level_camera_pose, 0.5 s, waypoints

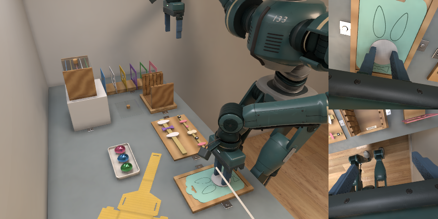R 35 270 1053, 0 100 0, -36 0 93, 110. L 164 550 501, -1 100 0, -37 0 93, 30. Base. Camera 575, -1 53 85, 100 1 0
R509568513500600500464500593110 L541638375499600500463500593030 B500500500

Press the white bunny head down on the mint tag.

L541635375499600500463500593030
